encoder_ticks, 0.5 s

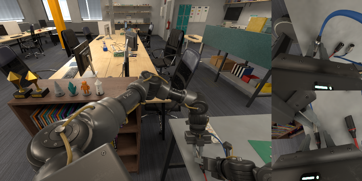R joints 68 4 -84 83 -51 -24 -74, 537 131 40, 24 55 -80, 74 -63 -22, 45. L joints 84 29 -102 81 -61 12 12, 563 169 31, -7 -34 -94, 75 -64 17, 18. Torso joints 785. Base. Camera 102 74 642, 49 68 -55, 81 -58 0
2818,2098,1090,2996,1469,1769,1201,45,3003,2375,882,2973,1356,2189,2183,18,785,0,0,2048

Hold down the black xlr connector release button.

2813,2097,1087,2993,1475,1767,1197,45,2982,2437,909,3049,1423,2137,2170,0,785,0,0,2048
